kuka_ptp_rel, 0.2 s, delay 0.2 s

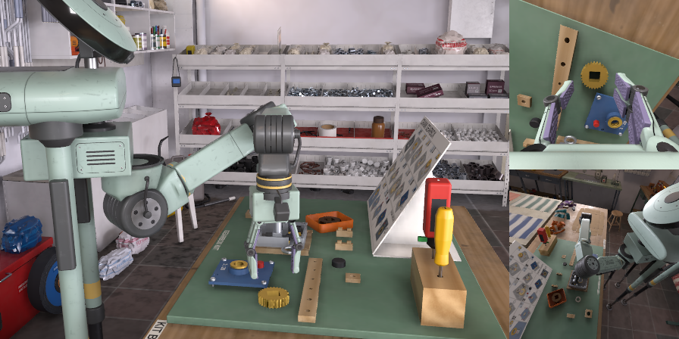R joints -25 113 68 124 59 94 -11, 480 -243 89, 0 0 -100, -100 5 0, 66. Torso joints 603. Base. Camera 269 -1188 502, 18 96 -23, 98 -18 -1

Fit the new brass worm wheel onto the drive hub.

PTP_REL {A1 0.00, A2 0.00, A3 0.01, A4 0.07, A5 0.00, A6 -0.05, A7 -0.05}
